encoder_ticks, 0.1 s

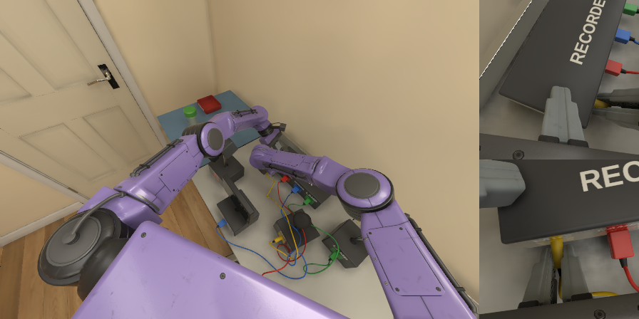R joints 87 -13 53 58 -81 -78 -45, 569 42 37, 42 -25 -87, -52 -85 0, 12. L joints 87 0 28 28 36 -77 84, 638 33 94, -9 -66 -74, -94 30 -16, 0. Torso joints 823. Base. Camera 111 29 709, 54 22 -81, 38 -92 0
3039,1903,2648,2710,1126,1163,1538,12,3040,2050,2372,2372,2461,1167,3003,0,823,0,0,2048

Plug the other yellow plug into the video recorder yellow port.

3043,1894,2636,2714,1116,1157,1559,26,3041,2048,2368,2373,2457,1159,3014,0,822,0,0,2048
